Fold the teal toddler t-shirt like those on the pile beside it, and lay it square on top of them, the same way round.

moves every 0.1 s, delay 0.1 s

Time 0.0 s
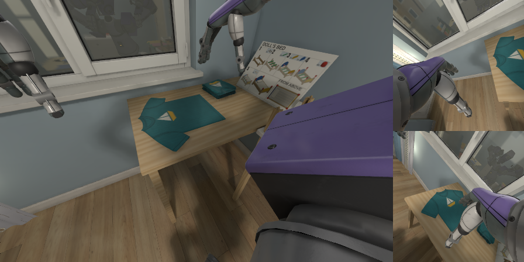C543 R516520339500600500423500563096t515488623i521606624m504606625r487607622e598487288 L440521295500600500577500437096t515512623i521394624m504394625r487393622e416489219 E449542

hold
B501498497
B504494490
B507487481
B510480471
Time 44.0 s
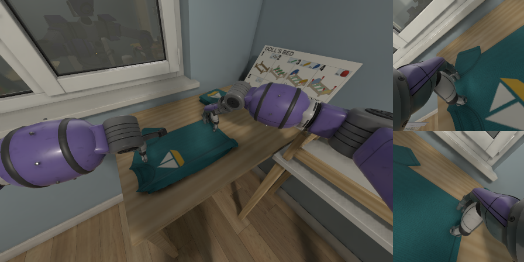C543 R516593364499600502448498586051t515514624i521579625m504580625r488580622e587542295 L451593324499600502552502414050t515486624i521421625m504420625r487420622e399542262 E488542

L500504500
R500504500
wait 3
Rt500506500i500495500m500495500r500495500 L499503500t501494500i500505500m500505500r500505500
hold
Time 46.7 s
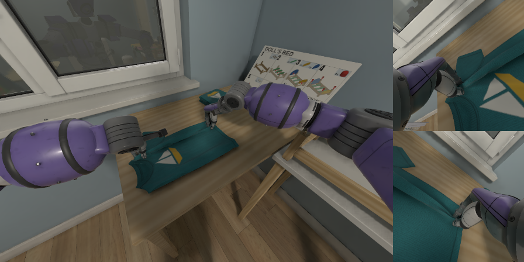C543 R516593365499600502448498586002t515533625i522550625m504549626r488547621e587542295 L451593324499600502552502414002t515466626i521448626m504451626r487453621e399542262 E488542

R500504500t505537483i497480490m501491494 L499504500t502481494i499508497m501505497
Rt505540480i496478489m501489494 Lt504468487i498515493m501508495
R500504500 Lt505458479i497520489m501511493
hold
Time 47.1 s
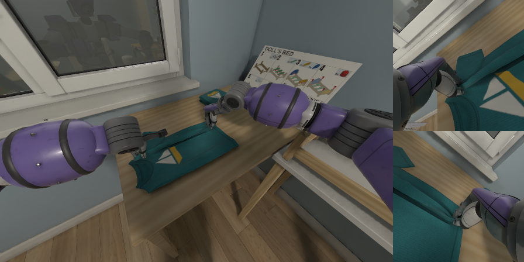C543 R516593364499600502448498586000t514536625i521549625m503549625r488547621e587542295 L451593324499600502552503414000t515465625i521449626m505450626r487453621e399542262 E488542

Ri497477488
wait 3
L500504501
R500505501
hold
R501504500
hold
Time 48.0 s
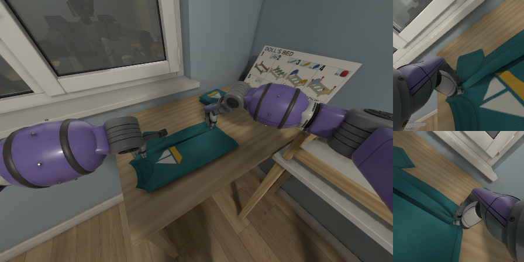C543 R516593364499600502448498586000t514536625i521549625m503549625r488547621e587542295 L451593324499600502552503414000t516464625i522449626m508450626r487453621e399542262 E488542

hold
hold
L499503500
R500505501
hold
L500504500
R501504500
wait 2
R501500499499500499500 L500500499498500499500
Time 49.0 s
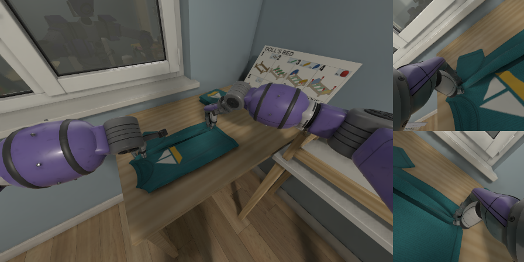C543 R516593365499600502448498586000t514536625i521549625m503549625r488547621e587542295 L451593324499600502552503414000t516464625i522449626m508450626r487453621e399542262 E488542

R502496498498500498500 L500496498
R502492498497500498500 L500491497497500498500
R503488497497500498500 L501488496497500498500
R503486496497500498500 L502486496496500498500
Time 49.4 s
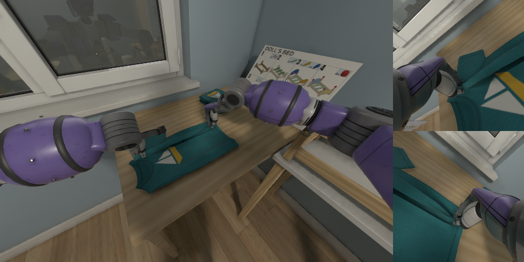C543 R517590363501600498448502586000t514536625i521549625m503549625r488547621e587540295 L451590322501600499552498414000t516464625i522449626m508450626r487453621e399541262 E488542

R503485496496500498500 L502486495496500498500
R504485495495500497500 L503485495495500497500
R504485494495500497500 L503484494495500497500
R504484494495500497500 L504484494495500497500
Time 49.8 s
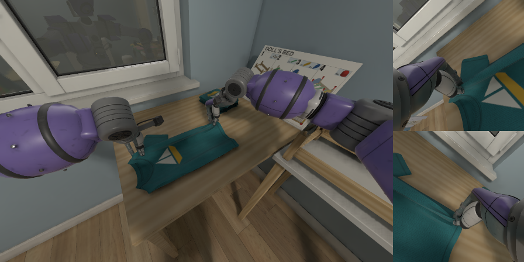C543 R519584361505600492449509585000t514536625i521549625m503549625r488547621e587537296 L452584320505600492552491415000t516464625i522449626m508450626r487453621e398538262 E488542

R504484493495500497500 L504483493495500497500
R504483493495500497500 L505484492494500497500e501489503
R505483491494499496500 L505483491494500497500
R506483491494500496500 L506484491494500496500
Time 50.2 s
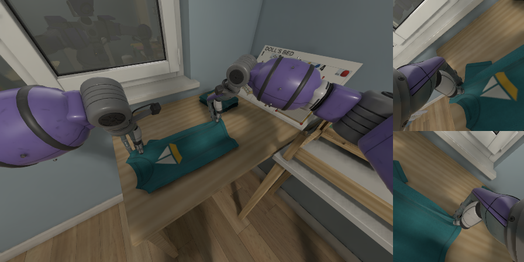C543 R521577357509598485449518584000t514536625i521549625m503549625r488547621e586533297 L454577316509598485551482416000t516464625i522449625m508450626r487453621e399534263 E488542

R506484490494500496500 L506484490494500496500
R506484490494500497500 L506483490494500496500
R507484489494500496500 L507483489494500497500e502486503
R508484488494500496500 L508485488494500497500e499480501
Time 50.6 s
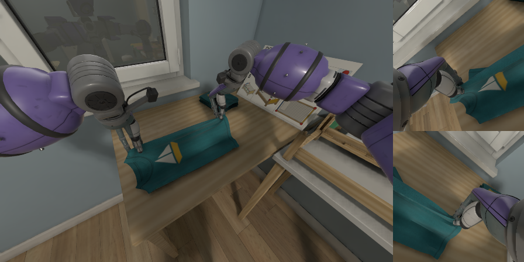C543 R524570353514596477450527582000t514536625i521549625m503549625r488547621e586529297 L457570312514596477550473418000t516464625i522449625m508450626r487453621e399531264 E488542

R507486487494500496500e501488500 L508486487494501496500e500478500
R507488488494500497500 L507487487494500496500i497520490e498481498
R508488488494500497500 L507488487494500497500e499486499
R509490487495500497500 L508490487494500497500e501493501
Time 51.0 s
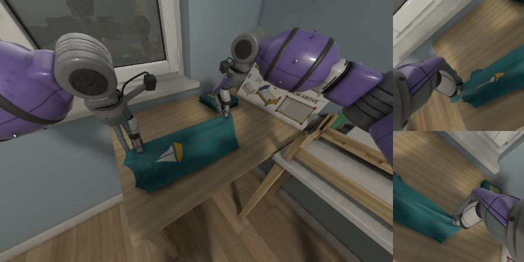C543 R527565347519593469452536580000t514536625i521549625m503548625r488547621e587525297 L461565306519593469548464420000t515464625i521449625m508450626r487453621e399523264 E488542

R508491487495500497500 L509491487495500497500e500492500
R508491487495500497500 L508491487495500497500e499486498
R508493487496500497500 L507492487496500498500e500489499
R508494487496500497500 L508494487496500498500e501492500
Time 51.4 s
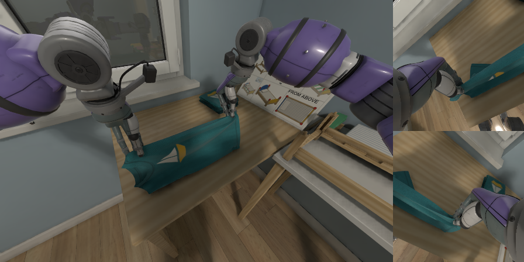C543 R530561341522590463454543577000t514536625i521549625m503548625r488547621e589523296 L464561300522590463547457423000t515464625i521449625m508450626r487453621e399518264 E488542

R508495487496500498500 L508495487496500498500e501498501
R507495488497500498500 L507495488496500498500e501499501
R507496489497500498500 L507496488497500498500e501500501
R506496490497499498500 L506497490497500498500e500498500
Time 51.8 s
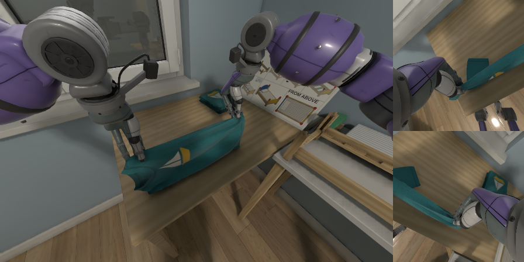C543 R534559336525588459455548575000t514536625i521549625m503548625r488547621e591522295 L467559295525588459545452425000t515464625i521449625m508450626r487453621e399518264 E488542

R506498491497500499500 L505498491
R504499495 L503499495498500499500
hold
L500500500
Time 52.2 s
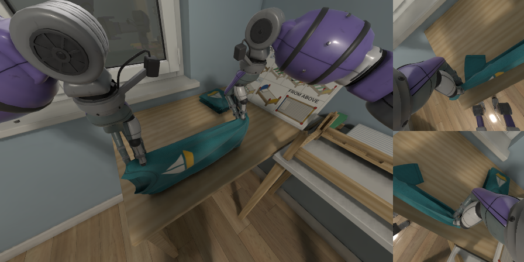C543 R535558333526587457455550574000t514536625i521549625m503548625r488547621e592522294 L469558292526586457545449426000t515464625i521449625m508450626r487453621e400517264 E488542

hold
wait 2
R501501497499499499500 L501501497
R503501494 L503501494
R504502492499500499500 L504502493499500499500
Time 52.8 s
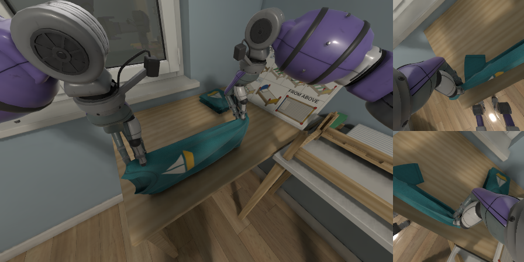C543 R535558333527586457455551573000t514536625i521549625m503548625r488547621e593522293 L469558291526586457545449426000t515464625i521449625m508450626r487453621e400517264 E488542

R504503493498500499500 L504502493498500499500
R503505494 L504505494498500499500
R503506495498500499500 L503507495498500499500
R502508497498500498500 L502509497498500499500
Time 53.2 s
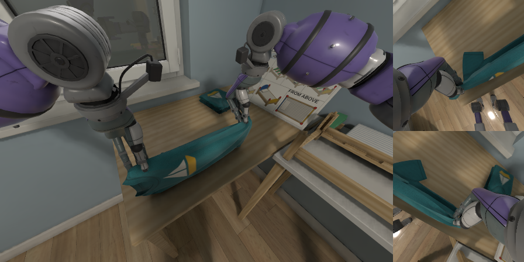C543 R537559330528585455456553572000t514536625i521549625m503548625r488547621e594523292 L471559289527585455544447427000t515464625i521449625m508450626r487453621e400518264 E488542

R500509500 L500509500498500499500
R497508505499500499500 L497508505
R495506509 L494506509499500499500
R493505512499500500500 L492504512
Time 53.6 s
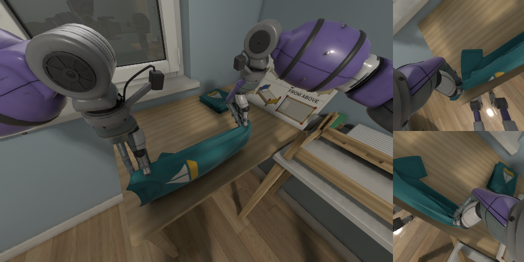C543 R537563330529583453457555571000t514536625i521549625m503548625r488547621e592524294 L471563289528584453543445428000t515464625i521449625m508450626r487453621e399520264 E488542

R491505514 L491504514
R491505514499500499500 L492505514
R492506513 L492507513499500499500
R493508511 L493508511
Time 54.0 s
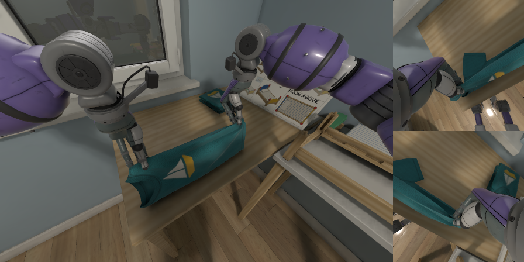C543 R533565336530582452457557570000t514536625i521549625m503548625r488547621e586525297 L467565295529583452543444429000t515464625i521449625m508450626r487453621e399522264 E488542

R494509511499500500500 L493508511
R494509511 L494509511
R494509511 L494509511500500500500
R494510510e491499504 L494510509
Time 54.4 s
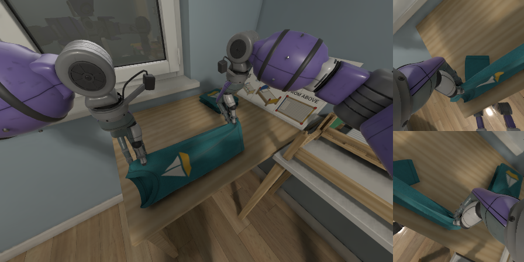C543 R530568340530582451457558570000t514536625i521549625m503548625r488547621e582526300 L465568300529582451542443429000t515464625i521449625m508450626r487453621e398524264 E488542

R494510509e491499504 L494511509
R494510509 L494511509
R495511508 L495511508
R496512508 L495511508500500500500
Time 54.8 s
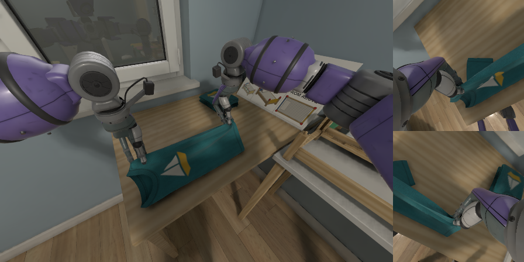C543 R528573344530582451457558570000t514536625i521549625m503548625r488547621e578527301 L462573304529582451542443429000t515464625i521449625m508450626r487453621e398527264 E488542

R496512507 L496512507
R496511506 L496511506
R496510506 L496510506
R497510506 L496510506
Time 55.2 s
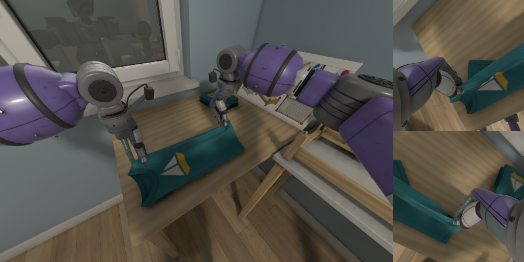C543 R526577347530582451457558570000t514536625i521549625m503548625r488547621e575529302 L460577306529582451542443430000t515464625i521449625m508450626r487453621e399529264 E488542

R497510505 L497510505
R497509504 L497509504
R498508504 L498508504
R498508504 L498507504
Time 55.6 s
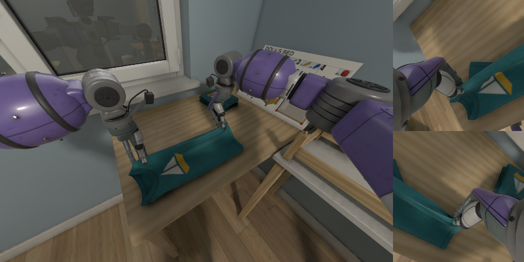C543 R525581349530582451457558570000t514536625i521549625m503548625r488547621e573531303 L459581308529582451542443430000t515464625i521449625m508450626r487453621e399531264 E488542

R498507503 L498506503
R499504502
L499502500
L500500500e500496500
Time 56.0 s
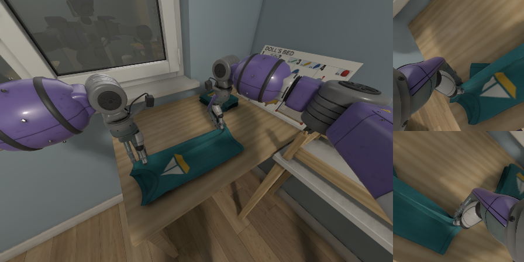C543 R524584350530582451457557570000t514536625i521549625m503548625r488547621e572532303 L458583309529582451542443429000t515464625i521449625m508450626r487453621e399532264 E488542

hold
hold
hold
R499502501 L499502501
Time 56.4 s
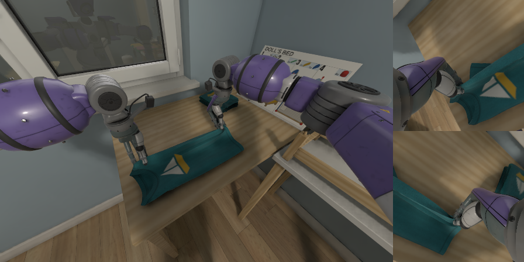C543 R524584351530582451457557570000t514536625i521549625m503548625r488547621e571532303 L458584309529582451542443429000t515464625i521449625m508450626r487453621e399531264 E488542

R499504502500500499500 L499504502
R498506504 L498506504
R498506504 L498507504499500499500
R497507505 L497508505
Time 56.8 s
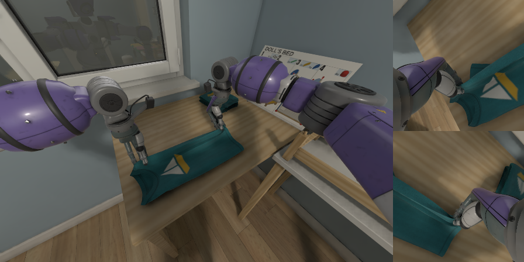C543 R524586352530582451458558570000t514536625i521549625m503548625r488547621e569533304 L458585311529582451542443430000t515464625i521449625m508450626r487453621e399532264 E488542

R497507506 L497507505
R497507506 L496507506
R496507506 L496507506
R496507506 L496507506
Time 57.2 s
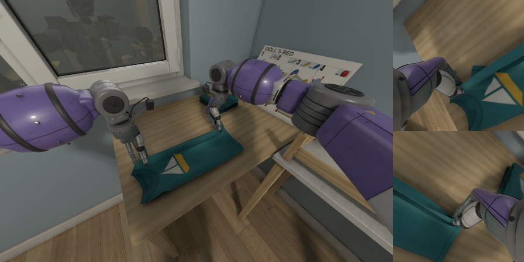C543 R523588354530582451458558570000t514536625i521549625m503548625r488547621e566534304 L457588313530582450542442430000t515464625i521449625m508450626r487453621e400534265 E488542

R496506507 L496506507
R496505507 L496505507
R496504507 L496504506
R496503506 L496503506
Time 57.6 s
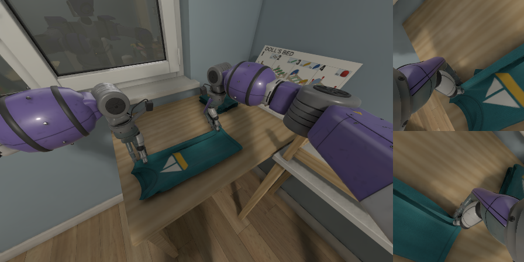C543 R521591357530582451458558570000t514536625i521549625m503548625r488547621e561535305 L455591316530581450542442430000t515464625i521449625m508450626r487453621e401535265 E488542

R497502505 L497502505
hold
L499500501
hold
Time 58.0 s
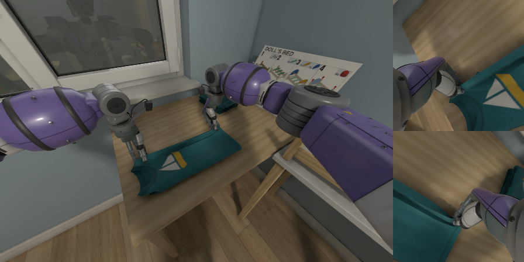C543 R520592358530582451458558570000t514536625i521549625m503548625r488547621e559535306 L454592317530582450542442430000t515464625i521449625m508450626r487453621e401535266 E488542

hold
R500500501 L499500501
R499500503 L498500503
R498500504500500501500 L497500505
R497500504 L497500505500499501500
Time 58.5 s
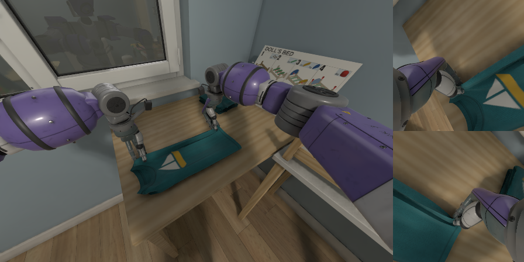C543 R520592359530582451458558570000t514536625i521549625m503548625r488547621e558535306 L453592318530582450542442430000t515464625i521449625m508450626r487453621e401535266 E488542

R497500504 L497500505
R498500505 L497501505
R498500504 L497501505501500500500
R498500503 L497500504
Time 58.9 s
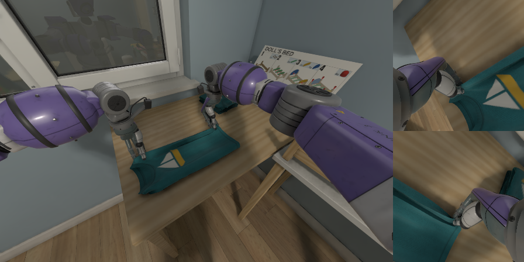C543 R519592361530582451457557570000t514536625i521549625m503548625r488547621e555535306 L452592320530582451543443430000t515464625i521449625m508450626r487453621e402535266 E488542

R499500502
L500500501
hold
hold
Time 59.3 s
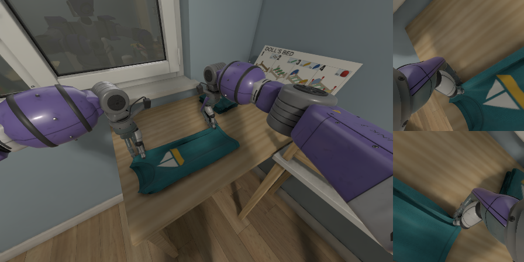C543 R518592361530582451457557570000t514536625i521549625m503548625r488547621e554534306 L452592321530582452543443430000t515464625i521449625m508450626r487453621e402535267 E488542

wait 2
R500499500t505534484i498482491m501494496r499502501 L499499500t504466484i498516492m497510495r500497501
R500498500500501500500t502515494i499498498m501505499r499511501 L499497501499501500500t501484493i500499499m497499498r500489501
R499497501t501495499i500514500m500518501r499517501 L499496501t500505499i499485501m498487500r500484501
R499497501t501488500i500517501m501515501r500517500 L500497501t499512500i497486500m498482500r500484500
R499498501501500500500t501485501i500519500m500517501r501511499 L499498501t499517501i498485499m498483499r501491499
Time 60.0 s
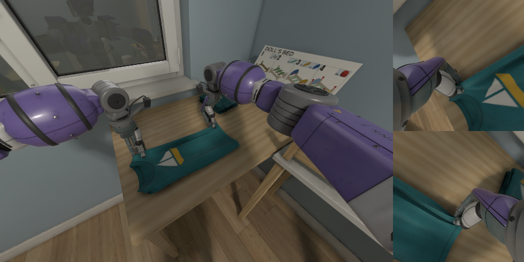C543 R518591362529582451458557570007t515536623i521557625m504559625r487560622e553534306 L451591321529582451542443430006t516463623i522440626m505442625r487441622e402534267 E488542

R499498501t500490501i500510500m500507500r501507499 L499498501501500500500t499510500i499493499m499491499r500492499
R499498501501500501500t500497500i500503499 L499498501t500503500i500497500m500498500
R499498501501500501500i500499500 L499498501501500501500
R499498502502500501500t500501500m500499500 L499498502502500501500
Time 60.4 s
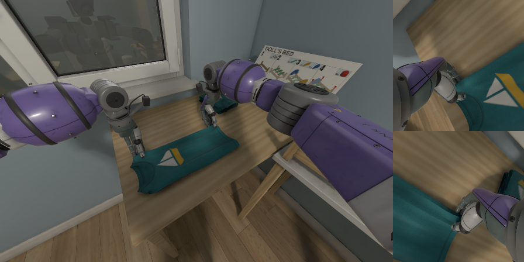C543 R518590362529583452458556571031t515524624i521570625m504570625r488569621e554534306 L451590322529582451542443429030t515476624i521431625m504430625r487431621e402534267 E488542

R499498503502500501500i500499500 L499498503502500501500
R498498503502500501500 L498498503502500501500
R498498504502500501500 L498498504502500501500
R497498505503500502500 L497498505503500502500
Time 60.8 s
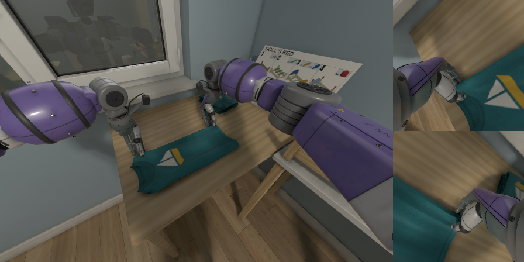C543 R517589363528584454457554573029t515525624i521569625m504569625r488569621e555533306 L450589323528584454543446428030t515476624i521431625m504431625r487430621e402533267 E488542

R497497506504500502500 L496497506504500502500
R496496507505500503500 L496496506505500503500
R496494507506500504500 L496494507506500504500
R496492506507500504500 L497492506507500504500
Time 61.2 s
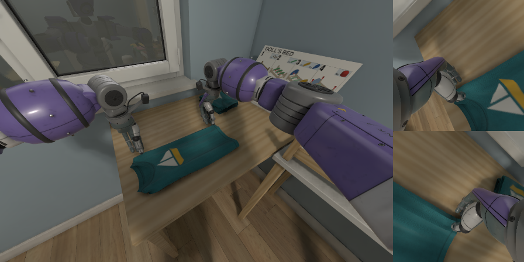C543 R515588366524588459455547576029t515525625i521569625m504569625r488569621e556533306 L449588326525588459545452425030t515476624i521431625m504431625r487430621e402532266 E488542

R497490505507500505500 L497489505508500504500e497491498
R498486503508500505500 L498486503508500505500e496489497
R500483501509500505500 L499483501508500505500e496489497
R502479498509500506500e528494495 L501480498509500506500
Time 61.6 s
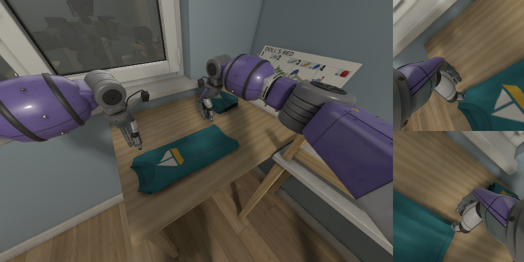C543 R514583368519593470452536580029t515525625i521569625m504569625r488569621e564532305 L447583328519593469548464420030t515476624i521431625m504431625r487430621e400529265 E488542

R503478495509500506500e530493493 L503478495510500506500
R505479492510500506500e533493491 L505479492510500506500
R506482490510500506500e532497490 L506481490509500506500
R504488493506500504500 L504488493506500504500
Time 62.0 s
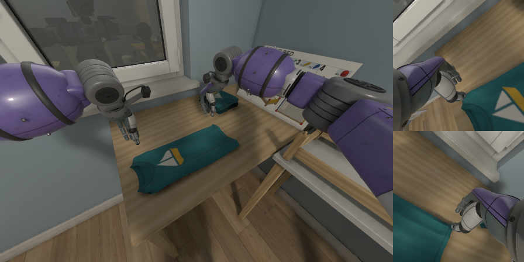C543 R515574366510598484450519584029t515525625i521569625m504569625r488569621e577529301 L448574326510598483550480416030t515476624i521431625m504431625r487430621e398524264 E488542

R501496497
hold
hold
R499500497500502501500t500497500i500503500m500503500r500502500 L503500500500503500500t500502500i500498500m500498500r500498500
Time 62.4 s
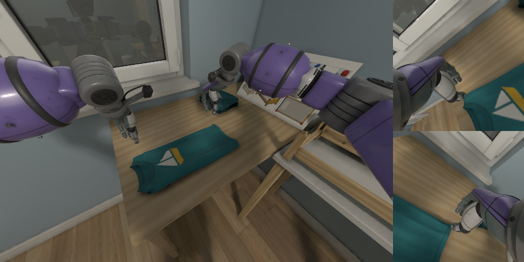C543 R516572365508599487449516585029t515525625i521569625m504569625r488569621e579529301 L449572325508599487551484415030t515476624i521431625m504431625r487430621e398523263 E488542

R498500493501504501500t500492500i500508500m500508500r500508500 L506501501500507500500t500508500i500492500m500492500r500492500
R498501491501506500500t500490500i500510500m500510500r500510500 L507502502501510501500t500510500i500490500m500490500r500490500
R497502490501507500500 L507502503501511501500
R497502490501507501500 L508502503501511500500
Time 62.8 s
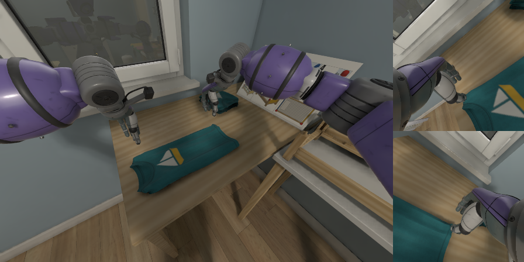C543 R515573362507599487455514588046t515517625i521577625m504577625r488578621e581530300 L451573326506599487542486410046t515483624i521423626m504423626r487422621e398524264 E488542

R497502489501507501500 L508501502501512500500
R496502487500508500500 L509501502501513500500
R496502486500509500500 L509502503501514500500
R496502486501509500500 L510502503501514500500e500499500
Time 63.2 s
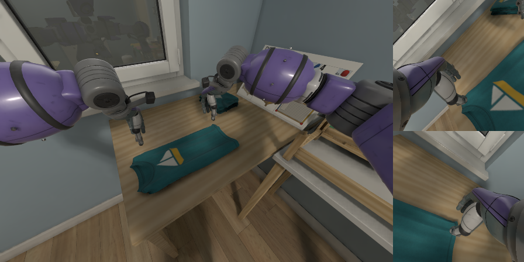C543 R513573358504599488465513593050t515515625i521579625m504579625r488580621e583530299 L454573327503599487525487404050t515486624i521421625m504421626r487420621e398525264 E488542

R496503486501510501500 L511502503502515500500
R495503485501510501500 L511502503502516500500
R495503484501511500500 L511503503502517500500
R495502484502511500500 L511503504501517500500
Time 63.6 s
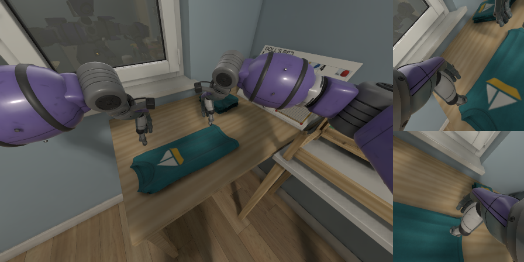C543 R511575352502599489478511597050t515515625i521579625m504579625r488580621e583531299 L459574328500599489503489401050t515486624i521421625m504421626r487420621e398526264 E488542

R495502484502511500500 L511503504501517500500
R495502484501511500500 L511502504502517499500
R494502483501511500500e496499502 L512502503502518499500
R494502483502511500500e493499503 L512502504502518499500
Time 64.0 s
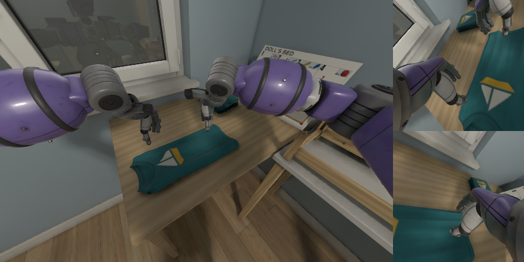C543 R509575345500600492495508600050t515515625i521579625m504579625r488580621e582532299 L463575330498600491478491403050t515486624i521421625m504421626r487420621e399527264 E488542

R495502483502511500500e493500503 L512503504502518499500
R495503483501511500500e490501504 L511503504502518499500
R494503483501512500500 L511503503502518499500
R494503483501511499500 L512502503501518499500
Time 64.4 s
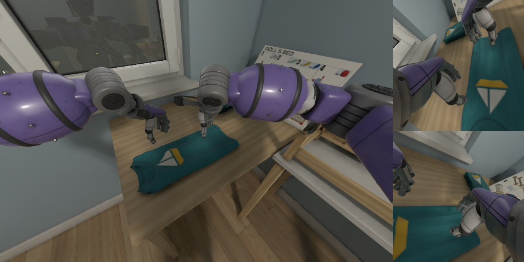C543 R507576338499600494511506599050t515515625i521579625m504579625r488580621e579532301 L468577332497600495453494412050t515486624i521421625m504421626r487420621e400529265 E488542

R495503483501511499500 L512502504501518499500e505500505
R495503483501511499500 L512503504501517499500
R495502483501511499500e486497505 L511503503502517499500
R494502484501511499500e487491505 L511502503501517499500
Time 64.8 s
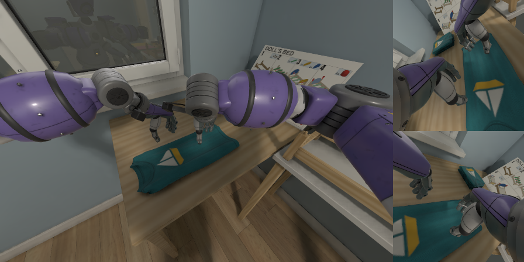C543 R505577331499600497527504596050t515515625i521579625m504579625r488580621e573533303 L473578333497600497432496427050t515486624i521421625m504421626r487420621e403530268 E488542

R494502484502511500500e485487505 L510502504501517499500
R495503484501510500500e485487505 L510503504501516499500
R495502486501509499500e485488505 L510503503501515499500
R495501486501509499500e484491504 L510502503501515499500
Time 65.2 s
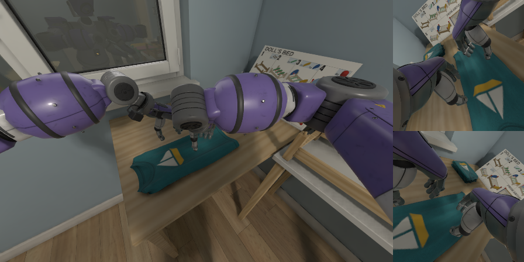C543 R503578324499600499542501591050t515515625i521579625m504579625r488580621e567528305 L478578335498600499417498445050t515486624i521421625m504421626r487420621e407532271 E488542

R495501486501509499500e484493503 L509501503501514498500
R496502487501509499500e486495503 L508502503500513498500
R497502488501508499500e485496502 L508503502500513499500
R496502489500507499500e487497502 L508502502500512500500
